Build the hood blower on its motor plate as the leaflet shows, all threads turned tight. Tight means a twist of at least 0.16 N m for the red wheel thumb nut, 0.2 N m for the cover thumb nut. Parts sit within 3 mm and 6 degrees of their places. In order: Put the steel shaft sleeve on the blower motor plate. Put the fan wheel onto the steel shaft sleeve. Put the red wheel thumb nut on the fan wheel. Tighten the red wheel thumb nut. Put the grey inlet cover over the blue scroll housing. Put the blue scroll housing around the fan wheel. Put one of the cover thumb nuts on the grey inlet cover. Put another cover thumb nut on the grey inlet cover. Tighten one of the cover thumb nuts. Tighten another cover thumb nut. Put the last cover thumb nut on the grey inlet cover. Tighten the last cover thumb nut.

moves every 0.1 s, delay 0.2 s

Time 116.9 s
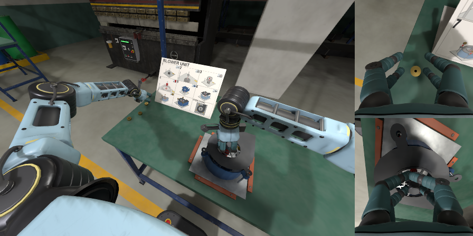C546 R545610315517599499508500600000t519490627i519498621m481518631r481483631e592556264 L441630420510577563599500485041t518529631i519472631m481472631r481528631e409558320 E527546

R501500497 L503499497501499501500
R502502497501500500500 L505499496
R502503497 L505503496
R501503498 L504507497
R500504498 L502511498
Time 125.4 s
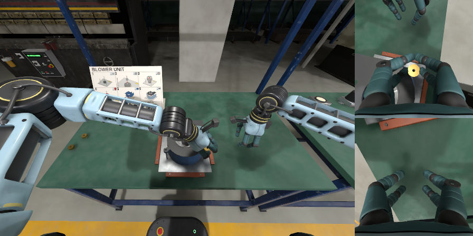C546 R570615326500600500517500599035t519475631i519526631m481527631r481474631e617560266 L529606313563577513520500402000t518507627i519495627m481482631r481518631e420546302 E500546

R497499499 Lt500507502i500491503m500505498r500495498
Lt500506502
Lt500499500i500500499m500512496r500488496
Lt500492497i500511495m500520492r500480492
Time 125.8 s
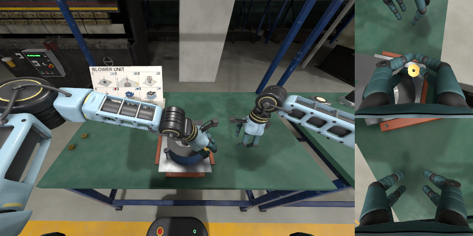C546 R569615326500600500517500599035t519475631i519526631m481527631r481474631e617560266 L529607313563577513520500402005t518511629i519490628m481481631r481518631e420546302 E500546

Lt500489495i500516492m500524489r500476489
Li500513494
L499500498t500496498i500507497m500521491r500478491
L500502498500501500500t500503501i500497502m500512496r500488496
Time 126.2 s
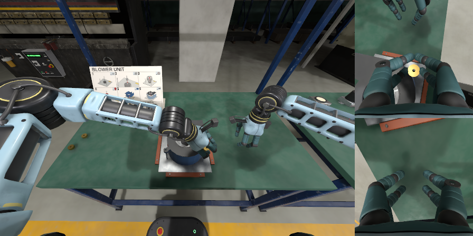C546 R569615326500600500517500599035t519475631i519526631m481527631r481474631e617560266 L529607313563577513520500402000t518507627i519495626m481482631r481518631e420546302 E500546

L501504498t500507503i500491504m500505499r500495499
L501504498
L500504498t500503502i500495502m500507498r500492498
L499504498t500494498i500507497m500516494r500484494
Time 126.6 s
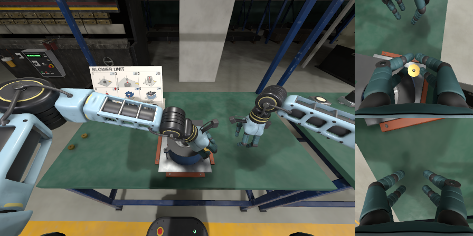C546 R569615326500600500517500599035t519475631i519526631m481527631r481474631e617560266 L529608313563577512519500402007t518512630i519489629m481481631r481519632e420547302 E500546

L499505499t500488495i500516492m500524489r500476489
L499506499t500489495r500476489
L499506499i500511495
L499506499t500499499i500502499m500517493r500483493
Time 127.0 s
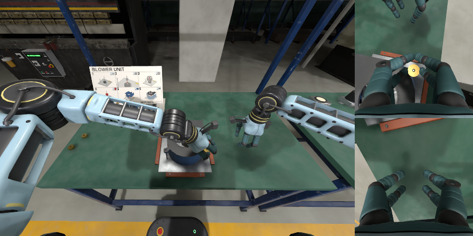C546 R569615326500600500517500599035t519475631i519526631m481527631r481474631e617560266 L529609313563577512519500402000t518507628i519495626m481482631r481518631e420547302 E500546

L499505499t500506502i500492503m500507498r500494498
Lt500507502i500491503m500505498r500495498
L499502499
Lt500499500i500502500m500512496r500488496
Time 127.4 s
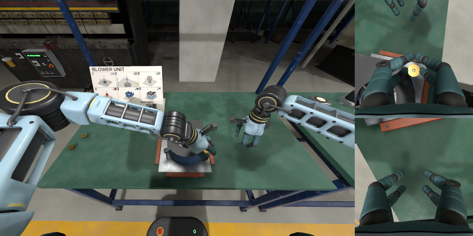C546 R569615326500600500517500599035t519475631i519526631m481527631r481474631e617560266 L529611313563577512519500402004t518511629i519491628m481482631r481518631e421549302 E500546

Lt500491497i500513495m500520492r500480492
Lt500488495i500517492m500524490r500476490
hold
Lt500496498i500507496m500521491r500479491
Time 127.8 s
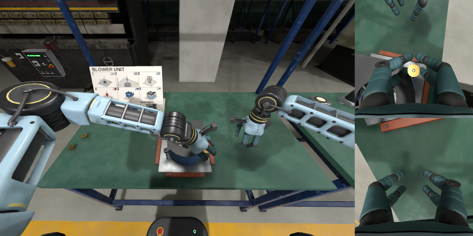C546 R569615326500600500517500599035t519475631i519526631m481527631r481474631e617560267 L529611313563577512519500402000t518508628i519494627m481482631r481518631e421549302 E500546

Lt500501500i500499500m500515495r500485495
Lt500504501i500496501m500511496r500489496
Lt500512503i500487504m500501499r500499499
Lt500518503i500480504m500493500r500507500
Lt500517503i500481504m500492500r500509500
Lt500510501m500491500r500509500
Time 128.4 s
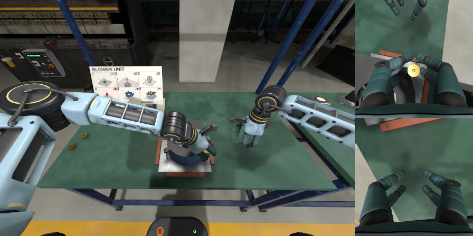C546 R569615326500600500517500599035t519475631i519526631m481527631r481474631e617560267 L529611313563577512519500402009t518514629i519489628m481481631r481519631e421549302 E500546

Lm500495500r500505500
Li500498500m500498500
hold
Lr500499500
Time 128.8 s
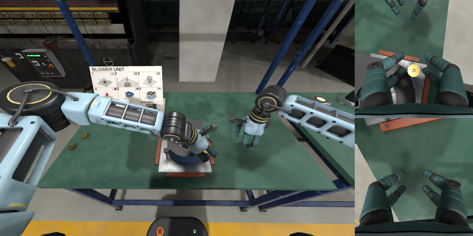C546 R569615326500600500517500599035t519475631i519526631m481527631r481474631e617560266 L529612313563577512519500402038t518527631i519473631m481473631r481527631e421549302 E500546

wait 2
L499488498e501492499
L497476499498498500500t500502500i500498500m500499500r500502500e498486497
L489465501493492501500e489479493
L477462504488485502500e480481490
L457468508482478503500m500499500e466485484
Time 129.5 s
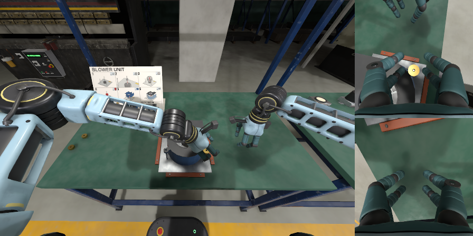C546 R569615326500600500517500599035t519475631i519526631m481527631r481474631e617560266 L529608313563577512520499402039t518528631i519473631m481473631r481527631e420547302 E500546

L440479512478473504500e454492479
L428491515476469504500
L423500516476467505500
L421507516476466505500
